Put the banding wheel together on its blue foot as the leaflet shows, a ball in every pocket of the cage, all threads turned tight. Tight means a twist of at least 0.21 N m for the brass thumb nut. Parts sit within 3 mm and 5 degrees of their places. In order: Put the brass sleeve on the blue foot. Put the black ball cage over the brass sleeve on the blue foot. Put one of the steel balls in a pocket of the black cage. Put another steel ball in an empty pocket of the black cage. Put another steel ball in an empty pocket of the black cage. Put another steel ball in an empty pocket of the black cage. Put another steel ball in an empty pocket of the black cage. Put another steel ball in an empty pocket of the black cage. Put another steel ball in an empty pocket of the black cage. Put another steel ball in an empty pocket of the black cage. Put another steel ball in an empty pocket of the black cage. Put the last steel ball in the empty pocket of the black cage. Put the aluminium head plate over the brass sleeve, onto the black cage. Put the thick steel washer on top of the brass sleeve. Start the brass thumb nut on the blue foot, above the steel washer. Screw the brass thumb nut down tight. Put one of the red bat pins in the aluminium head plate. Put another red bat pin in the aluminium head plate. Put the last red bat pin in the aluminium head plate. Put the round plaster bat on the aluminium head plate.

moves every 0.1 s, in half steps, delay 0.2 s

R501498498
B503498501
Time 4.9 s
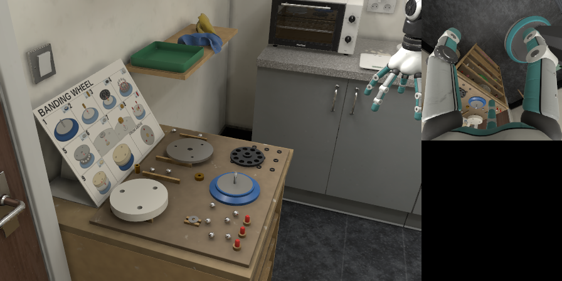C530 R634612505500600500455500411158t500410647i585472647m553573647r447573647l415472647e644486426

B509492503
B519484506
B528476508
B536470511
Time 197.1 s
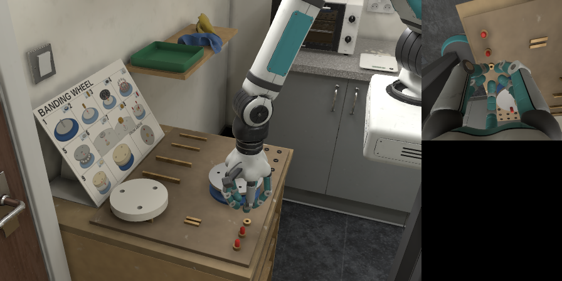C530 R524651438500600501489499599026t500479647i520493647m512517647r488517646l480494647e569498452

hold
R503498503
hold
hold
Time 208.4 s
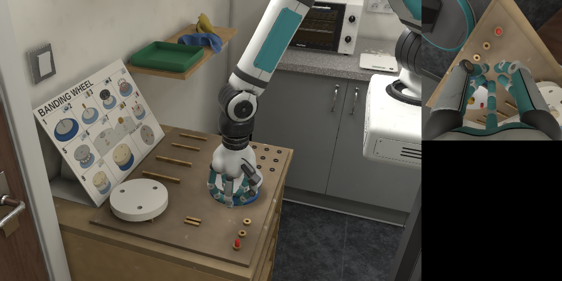C530 R517648436500600501413500549026t500479647i520494647m512517647r488517646l480494647e569499450

R509532462500484500500
R505526486497490500500
R503512497
hold
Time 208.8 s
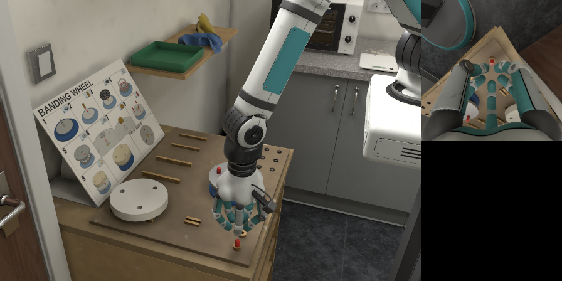C530 R519654424500600501407500537026t500479647i520494647m512517647r488517646l480494647e567503444

hold
hold
hold
R503514503
R503530503
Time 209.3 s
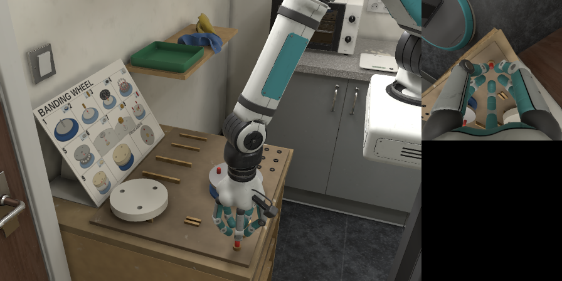C530 R519656423500600500406500535026t500479647i520494647m512517647r488517646l480494647e566504443

R503536503
R503534503t500502500i498501500m499498500r501499500l502500500
R501524501t500505500i495502500m497496500r503496500l505501500
R501516501t500505500i495502500m497495500
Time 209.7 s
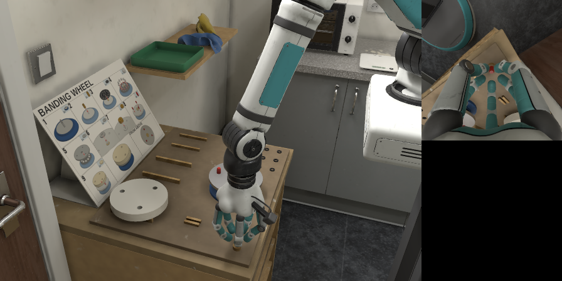C530 R519662423501600500406501535026t500479647i520494647m512517647r488517646l480494647e562508442

R503508500t500505500i494502500m497495500r503496500l505502500
Rt500505500i494502500m497495500r503496500l505502500
Rt500505500i494502500m496495500r503496500l505502500
Rt500506500i494502500m496495500r503496500l506502500
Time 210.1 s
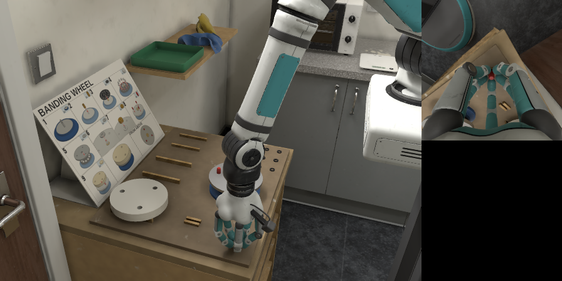C530 R519666423500600500406500535016t500484647i515495647m509512647r490513647l485495647e560511441

Rt500501500i498501499m499499499l501500500
R503498503t500507496i490503493m494491493r506492494l510503494
Rt500513491i481506487m488484487r511486488l518506487
Rt500517489i476507483m485480483r514481484l523508483
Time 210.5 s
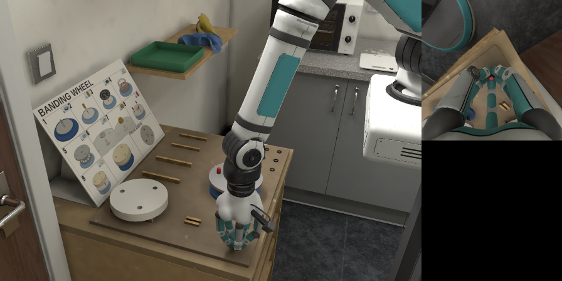C530 R519666423500600500406500535009t500487648i511497648m507510648r492510648l487496648e560511441

Rr513482485l522507484
Rt500515490r512482485
R501496501
R501486501
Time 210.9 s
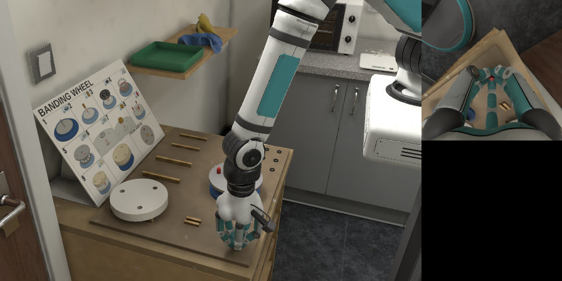C530 R519666423500600500406500535006t500489646i510497647m507509647r494510646l489497646e560511441

R503472503
R504456513500494500500
R505444527500486500500
R507448551500482500500
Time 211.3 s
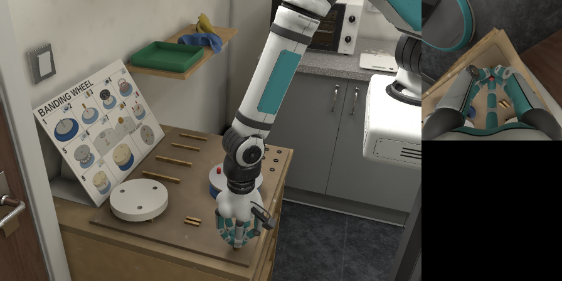C530 R519663423500600500406500535006t500489646i510497647m507509647r494509646l489497646e562509442

R510460576500480500500
R510476590500478500500
R510488593500476500500
R511494595501476499500
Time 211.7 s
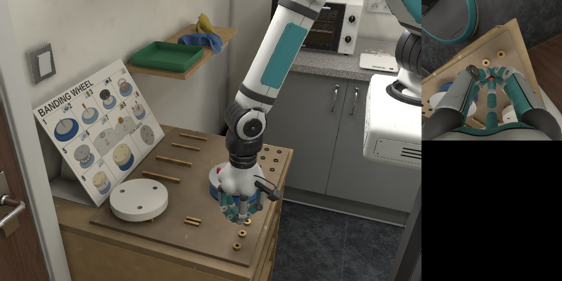C530 R521653434500600499403500523006t500489646i510497647m507508647r494509646l489497646e567501450

R513496593503478500500
R511498589501480501500i478508484
R511502580500480500500
R507510556500486500500
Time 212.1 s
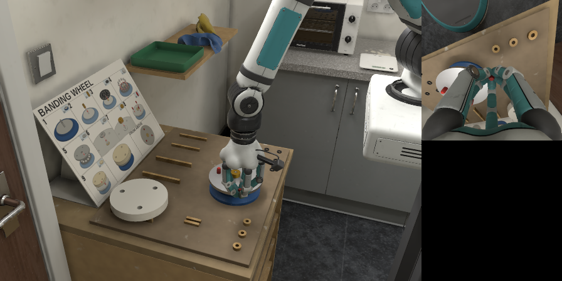C530 R522651455501600500400501505006t500489646i510497647m507509647r494509646l489497646e568498461

R505516530501492501500
R503510511
R504502504
hold
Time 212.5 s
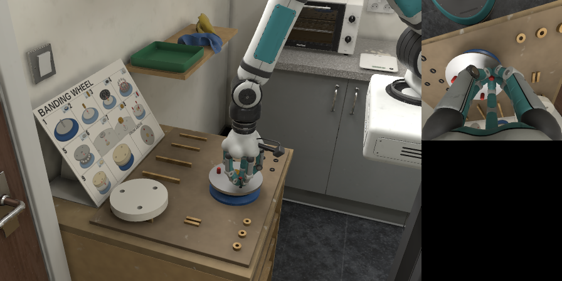C530 R524654467500600499400500495006t500489646i510497647m507509647r494509646l489497646e567498468

hold
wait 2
R503500503
R503502503
R503506503
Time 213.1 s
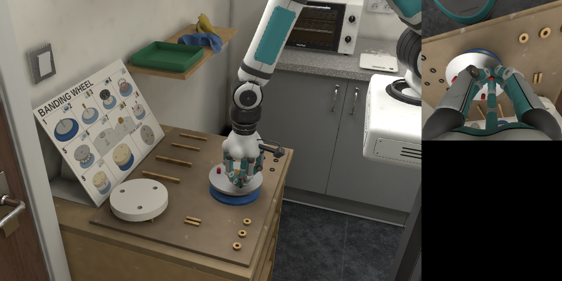C530 R524654468500600500400500494006t500489646i510497647m507509647r494509646l489497646e566499468

R501506501r511481486
R501504501
R503504500
R503508500
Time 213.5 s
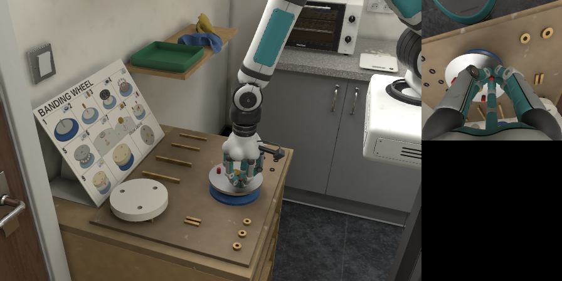C530 R524655468500600500400500494006t500489646i510497647m507509647r493509646l489497646e565499468

hold
hold
hold
hold
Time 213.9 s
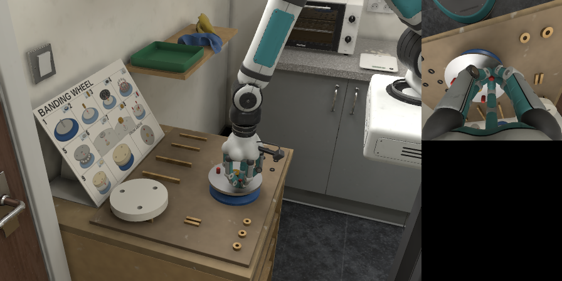C530 R524656468500600500400500494006t500489646i510497647m506509647r493509646l489497646e565500468

hold
R504506501
R504504501
R504500501
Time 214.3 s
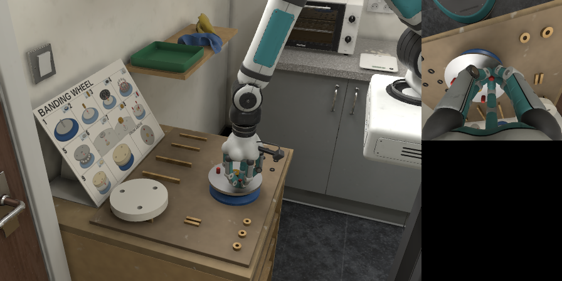C530 R524656468500600500400500494006t500489646i510497647m506509647r493509646l489497646e565500468

R504496501
R504494501
hold
hold
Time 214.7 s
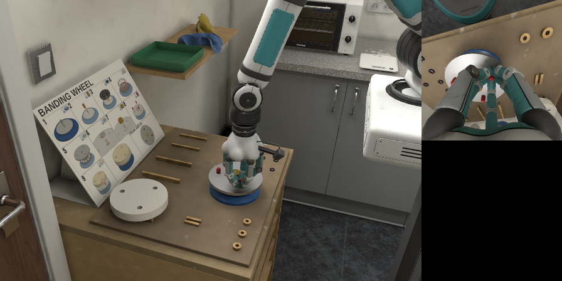C530 R524655468500600500400500494006t500489646i510497647m506509647r493509646l489497646e565499468

R501496501
hold
hold
hold
